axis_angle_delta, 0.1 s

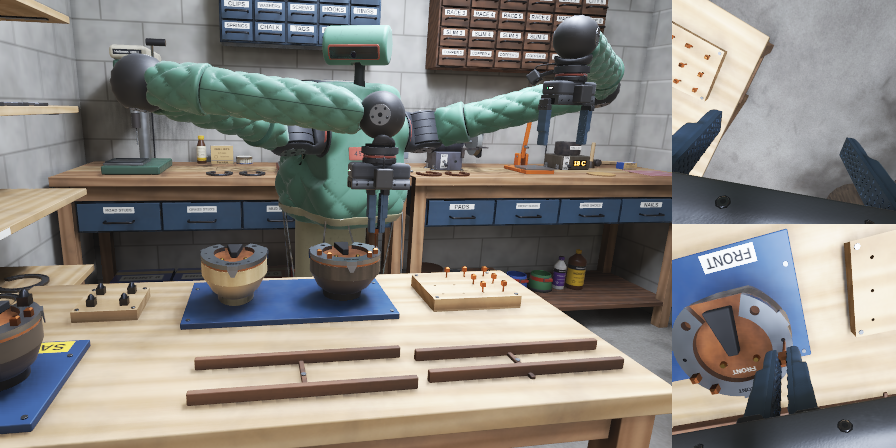R 705 -297 977, 4 -3 -100, 28 96 -2, 8. L 734 147 1141, 0 0 -100, 0 100 0, 110. Base. Camera 1479 -758 1198, -87 42 -24, 43 90 2

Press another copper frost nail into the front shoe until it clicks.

right position: 0.0 0.0 -1.3; rotation: 0.86 -0.52 -0.02 0.4; gripper: 0.0
left position: 0.0 0.0 0.0
base: 0.0 0.0 0.0
